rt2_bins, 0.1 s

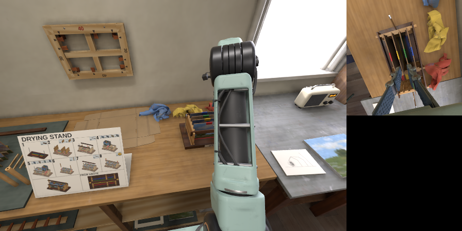R 613 -207 239, 1 -1 -100, 100 -1 1, 20. Base. Camera 3 122 746, 74 -11 -67, -15 -99 0

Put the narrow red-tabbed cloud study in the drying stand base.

0 126 145 128 128 128 128 218 128 128 128
